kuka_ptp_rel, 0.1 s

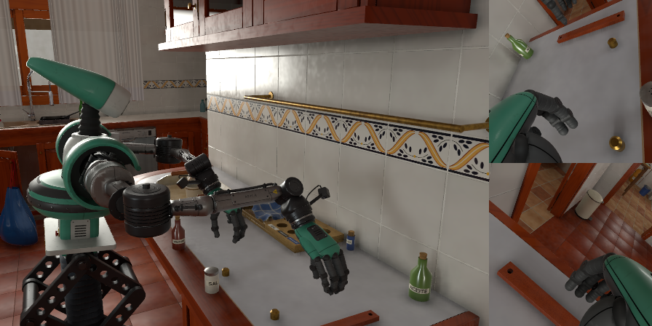R joints 67 86 -62 88 50 -81 88, 463 -633 108, 9 -1 -100, 15 -99 2, 55, tips 15 12 124, 21 82 126, 4 82 126, -13 82 122, -28 85 109. L joints 91 -13 -87 84 59 -65 46, 357 -297 108, 0 -1 -100, -56 83 -1, 50, tips 15 -15 125, 23 -79 126, 6 -79 125, -10 -40 66, -21 -39 59. Torso joints 263. Base. Camera -86 -1312 591, 43 87 -23, 90 -45 -1

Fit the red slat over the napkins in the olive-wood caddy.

R: PTP_REL {A1 -0.20, A2 -0.93, A3 0.01, A4 -2.32, A5 -0.31, A6 -0.29, A7 0.66}
R: GRIP(56.7)
L: PTP_REL {A1 -0.68, A2 -1.29, A3 -0.49, A4 -1.20, A5 -0.41, A6 0.60, A7 -0.08}
L: GRIP(46.0)
L: SET_index({index_x 0.0, index_y 2.2, index_z -0.5})
L: SET_middle({middle_x 0.0, middle_y 1.2, middle_z -0.6})
